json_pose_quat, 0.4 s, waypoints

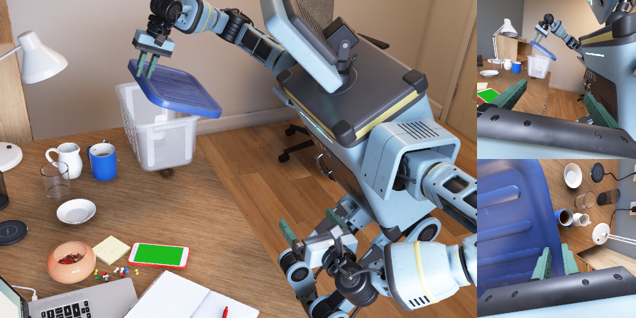R 522 -439 1073, 37 1 -93, 93 2 37, 22. L 318 237 978, -1 -100 1, -100 1 0, 110. Camera 853 1032 1756, -34 -76 -55, -92 38 4
{"right": {"position": [0.522, -0.439, 1.073], "rotation": [0.133, 0.685, 0.703, 0.137], "gripper": 0.022}, "left": {"position": [0.318, 0.237, 0.978], "rotation": [0.504, 0.496, -0.501, 0.499], "gripper": 0.110}}

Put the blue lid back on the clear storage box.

{"right": {"position": [0.523, -0.516, 1.087], "rotation": [0.160, 0.689, 0.688, 0.160], "gripper": 0.000}}
